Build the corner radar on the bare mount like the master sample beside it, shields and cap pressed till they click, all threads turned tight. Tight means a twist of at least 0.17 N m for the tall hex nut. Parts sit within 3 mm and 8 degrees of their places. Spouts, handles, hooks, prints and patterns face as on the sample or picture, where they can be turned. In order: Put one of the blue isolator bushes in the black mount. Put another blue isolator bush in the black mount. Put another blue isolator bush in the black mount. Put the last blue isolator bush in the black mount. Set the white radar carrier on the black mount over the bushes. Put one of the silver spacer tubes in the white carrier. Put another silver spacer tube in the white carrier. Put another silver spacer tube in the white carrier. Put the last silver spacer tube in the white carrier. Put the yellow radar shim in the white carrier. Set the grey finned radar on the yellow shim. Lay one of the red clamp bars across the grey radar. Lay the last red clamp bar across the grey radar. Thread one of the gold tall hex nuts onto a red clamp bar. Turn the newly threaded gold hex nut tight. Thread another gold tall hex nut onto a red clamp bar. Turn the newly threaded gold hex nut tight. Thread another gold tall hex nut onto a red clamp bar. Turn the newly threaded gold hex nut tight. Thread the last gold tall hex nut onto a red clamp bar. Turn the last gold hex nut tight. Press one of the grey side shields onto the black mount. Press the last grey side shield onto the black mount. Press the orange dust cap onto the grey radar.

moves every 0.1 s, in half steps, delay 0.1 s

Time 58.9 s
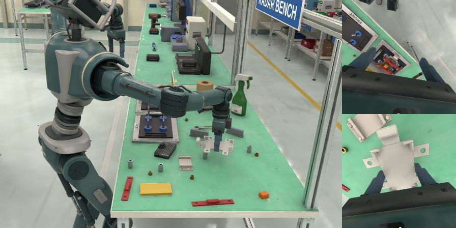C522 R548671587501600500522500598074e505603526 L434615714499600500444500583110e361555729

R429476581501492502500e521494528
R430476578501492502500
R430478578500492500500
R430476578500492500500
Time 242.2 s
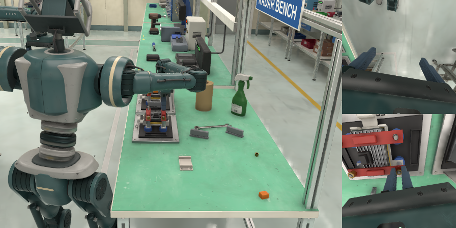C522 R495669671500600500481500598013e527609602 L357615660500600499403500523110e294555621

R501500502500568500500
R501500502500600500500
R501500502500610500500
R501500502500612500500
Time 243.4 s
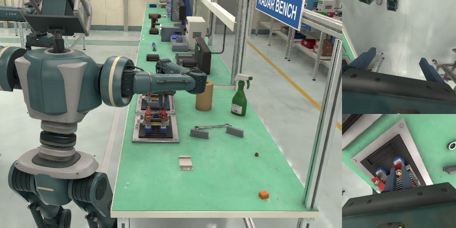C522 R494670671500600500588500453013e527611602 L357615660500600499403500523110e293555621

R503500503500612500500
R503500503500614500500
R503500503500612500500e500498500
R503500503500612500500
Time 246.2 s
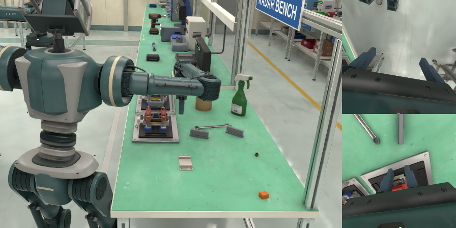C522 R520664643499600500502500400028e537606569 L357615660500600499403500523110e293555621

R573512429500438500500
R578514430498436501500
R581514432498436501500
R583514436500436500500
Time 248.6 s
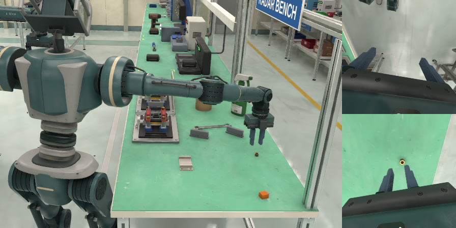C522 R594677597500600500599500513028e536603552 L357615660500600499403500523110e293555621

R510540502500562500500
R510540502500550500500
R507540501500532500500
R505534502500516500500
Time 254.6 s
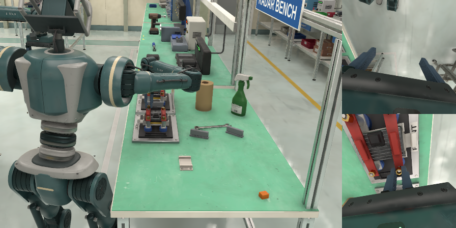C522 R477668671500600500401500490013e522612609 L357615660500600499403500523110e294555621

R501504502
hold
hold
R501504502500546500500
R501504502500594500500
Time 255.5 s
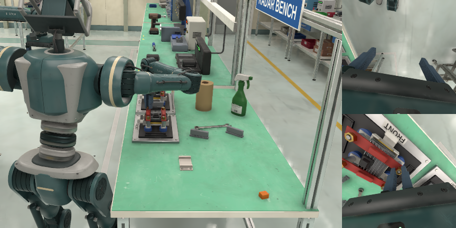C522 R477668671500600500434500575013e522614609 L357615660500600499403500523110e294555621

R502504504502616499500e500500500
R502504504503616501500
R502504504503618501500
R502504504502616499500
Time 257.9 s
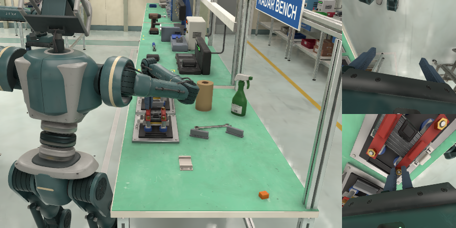C522 R476669670499600500441499419013e519624608 L357615660500600499403500523110e294555621

R503504503501502497510
hold
R503502503
hold
R500498500500474500500
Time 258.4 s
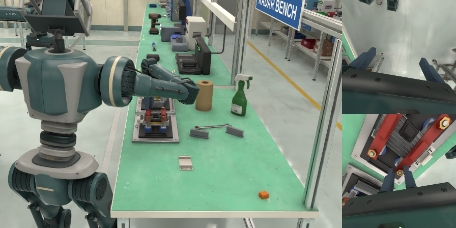C522 R477669671500600500440500420023e519624608 L357615660500600499403500523110e294555621

R500498500500426500500
R501498502500394500500
R500498500500384500500
R500500500499380498500
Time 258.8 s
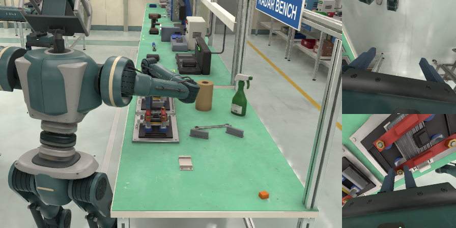C522 R477669671500600500491500400023e520622608 L357615660500600499403500523110e294555621

R500500500499380498500
R498500501500380500500
R500500500500382500500
R500500500500380500500
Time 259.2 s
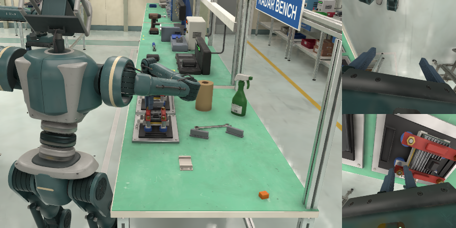C522 R477669671500600500571500429023e521620609 L357615660500600499403500523110e294555621

R498500501499380498500
R498502501499382498500
R498500501500380500500
R500500500498380501500
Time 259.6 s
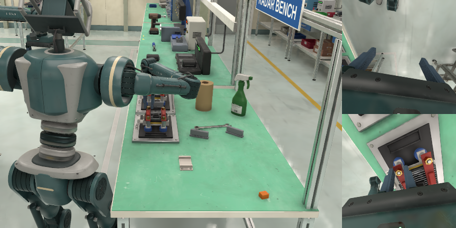C522 R477669671500600500600500508023e521618609 L357615660500600499403500523110e294555621

R499500498499380498500
R497500499500382500500
R500500500500380500500
R500500500500382500500
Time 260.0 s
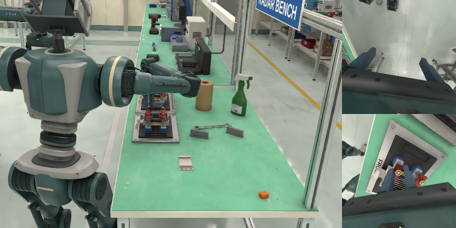C522 R476669671500600500558500582023e521616609 L357615660500600499403500523110e294555621

R499500498499378498500
R499500498499378498500e503484501
R500500500500380500500
R502500499498382501500
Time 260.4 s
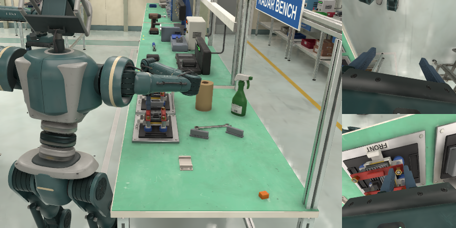C522 R476669671500600501474500597023e522614609 L357615660500600499403500523110e294555621

R502500499500380500500
R502500499500380500500
R500500500499382498500
R500500500499408498500
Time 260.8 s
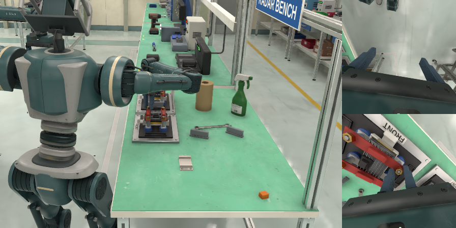C522 R477669671500600500409500542023e522613609 L357615660500600499403500523110e293555621

R500500500500454500500
hold
hold
hold
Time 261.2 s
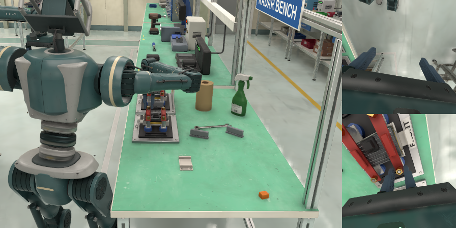C522 R477669671500600501401500512023e522612609 L357615660500600499403500523110e293555621

R500500500500500500477
hold
hold
hold
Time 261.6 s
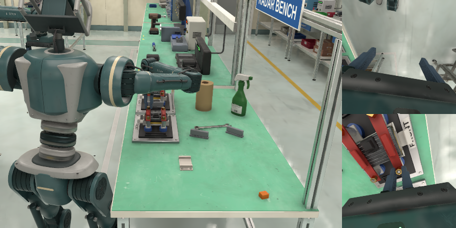C522 R477669671500600501401500512013e522612609 L357615660500600499403500523110e293555621

R502500499500526500500
R502500499500574500500
R500500500500608500500
R500500500500620500500
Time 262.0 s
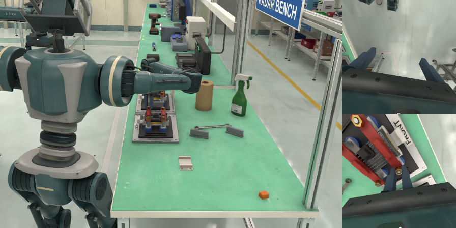C522 R477669671500600500416500554013e522613609 L357615660500600499403500523110e293555621

R500500500500618500500
R498500501500618500500
R499500503501620502500
R499500503501620502500e497502503
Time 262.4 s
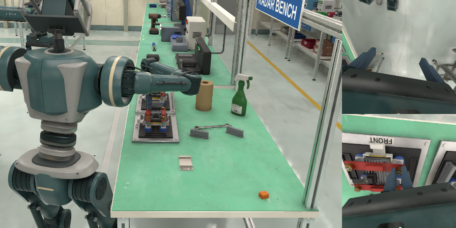C522 R477669671500600500487500599013e521615609 L357615660500600499403500523110e294555621

R499500503501622502500
R500500504503620501500
R500500504503622501500
R501500506503622501500
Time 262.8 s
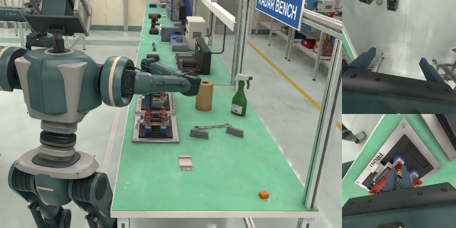C522 R477669670500600499568500573013e521616609 L357615660500600499403500523110e293555621

R501500506503622501500
R501500506503620501500
R503500507503620501500
R503500507504620498500
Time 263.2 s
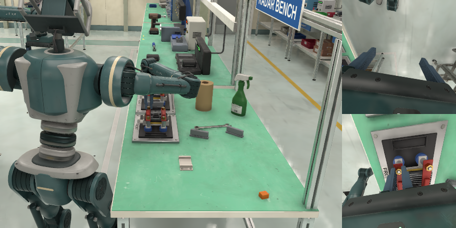C522 R476669670500600499600500493013e521619609 L357615660500600499403500523110e293555621

R503500507504620498500
R505500506504624498500
R505500506504622498500
R507500506504620498500e499506498
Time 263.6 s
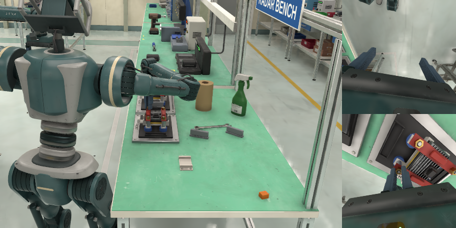C522 R476669670499600499558500419013e520621609 L357615660500600499403500523110e293555621

R507500506504620498500e499506498
R506500504504622498500e499506498
R506500504503622497500
R506500504501620497500
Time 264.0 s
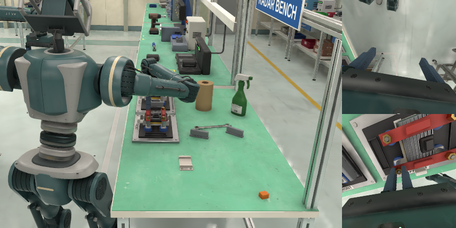C522 R476669670499600500474499403013e520623608 L357615660500600499403500523110e293555621

R505500502501594497500
R507500501501548497500
hold
hold
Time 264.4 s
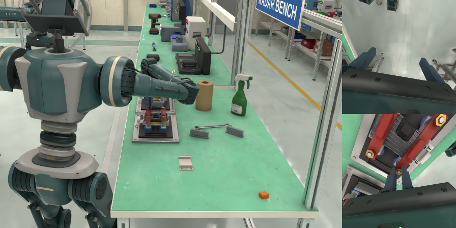C522 R476669671499600500436499423013e519624608 L357615660500600499403500523110e293555621

R505500502501500497510
hold
hold
hold
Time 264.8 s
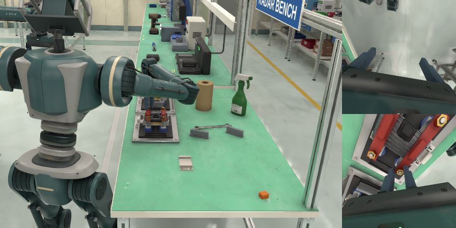C522 R477669671500600500436500423023e519624608 L357615660500600499403500523110e294555621

R500500500500490500500
R500500500500450500500
R500500500500408500500
R500500500500384500500
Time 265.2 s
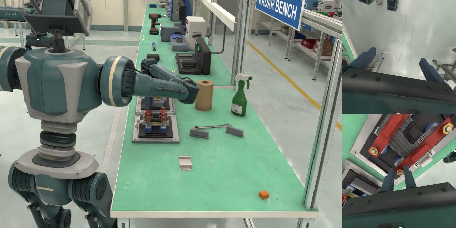C522 R477669671500600500466500406023e520623608 L357615660500600499403500523110e294555621

R500500500499382498500
R501500502499382498500
R499500503500380500500
R500500500498382501500
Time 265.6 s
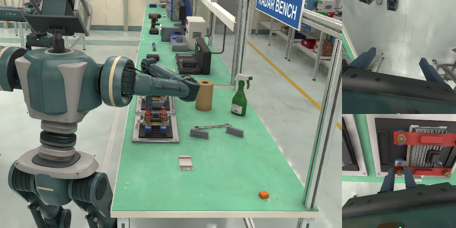C522 R477669671500600500550500413023e520621609 L357615660500600499403500523110e293555621

R500500500499380498500
R498500501500382500500
R498500501500380500500
R500500500500380500500
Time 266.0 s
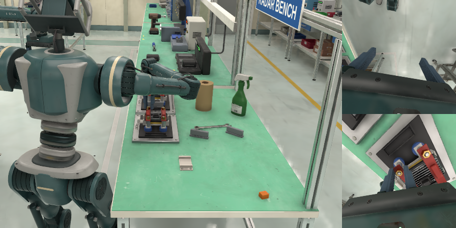C522 R477669671500600500598500482023e521619609 L357615660500600499403500523110e294555621

R500500500499378498500
R497500499499380498500
R497500499500380500500
R499500498500380500500
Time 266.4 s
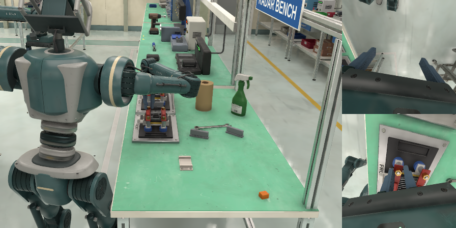C522 R477669671500600500577500564023e521617609 L357615660500600499403500523110e294555621

R500500500500380500500
R500500500499382498500
R499500498499380498500
R499500498498380501500
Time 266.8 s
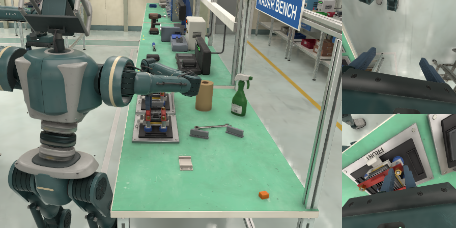C522 R476669671500600501500499600023e521615609 L357615660500600499403500523110e294555621

R500500500498382501500e503486501
R502500499500380500500
R502500499500380500500
R502500499499382498500
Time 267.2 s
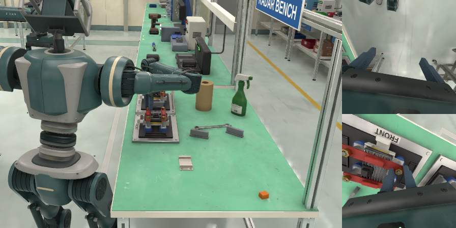C522 R477669671500600500423499564023e522613609 L357615660500600499403500523110e294555621

R500500500499390498500
R500500500500430500500
R500500500500472500500
hold
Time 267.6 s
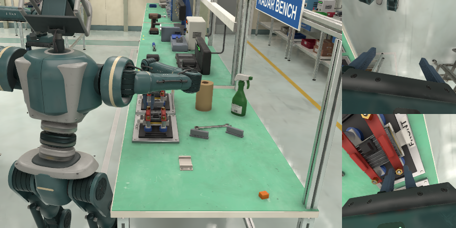C522 R477669671500600500401500516023e522613609 L357615660500600499403500523110e294555621

hold
R500500500500500500477
hold
hold
hold
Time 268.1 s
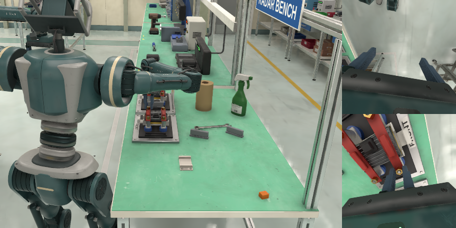C522 R477669671500600500401500516014e522613609 L357615660500600499403500523110e294555621

R502500499500510500500
R502500499500550500500
R500500500500592500500
R500500500500614500500
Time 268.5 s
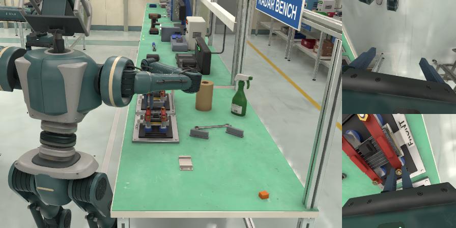C522 R477669671500600500408500539013e522613609 L357615660500600499403500523110e294555621

R500500500500618500500
R500500500501620502500
R499500503501620502500
R499500503501620502500e498504501
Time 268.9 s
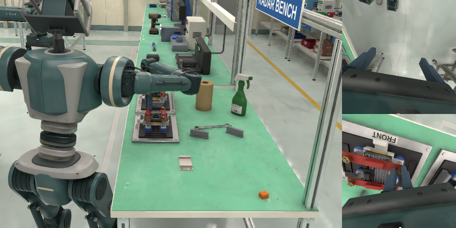C522 R477669671500600500470500595013e521615609 L357615660500600499403500523110e294555621

R499500503503618501500
R500500504503618501500
R500500504503618501500
R500500504503618501500
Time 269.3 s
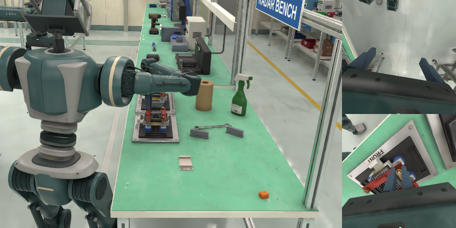C522 R477669670500600499553501585013e521616609 L357615660500600499403500523110e294555621

R501500506503620501500
R501500506502620499500
R502500505504620498500
R503500507504620498500e500502500
